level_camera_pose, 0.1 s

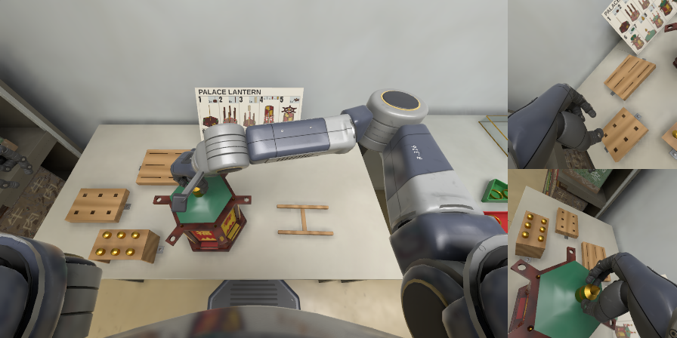R -149 460 239, 0 100 0, -88 0 48, 27, tips 14 26 124, 24 67 125, 6 68 125, -10 42 56, -22 41 51. L -559 415 242, -1 100 0, -26 0 -96, 11, tips 15 -28 125, 15 -66 126, 6 -43 74, -10 -40 66, -21 -39 60. Base. Head 0 57. Camera 748, 0 84 54, 100 0 0
R463615310500600500412500548027t500500500i500500500m500500500r500500500l500500500 L360604311499600500474500404011t500500500i500500500m500500500r500500500l500500500 B500500500 E500500

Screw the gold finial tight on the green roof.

R463615310500600500401500515027t500501500i500501500 E501499
